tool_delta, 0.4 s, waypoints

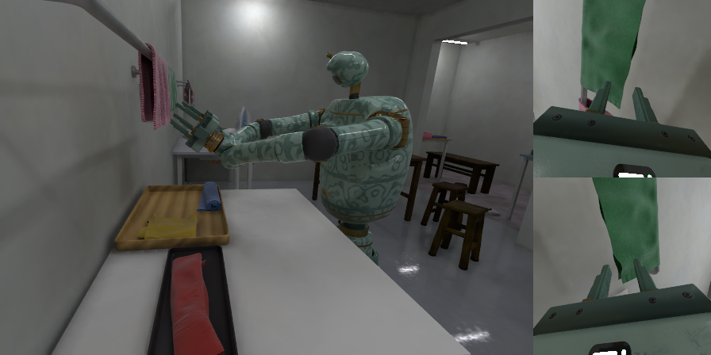R -295 45 1003, -78 -57 -25, 57 -82 11, 40. L -267 49 848, -81 -57 -12, -55 82 -14, 40. Base. Camera 386, 1 26 97, 100 -6 0

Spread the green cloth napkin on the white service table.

R498510512 L499491512500500500500 B500500500
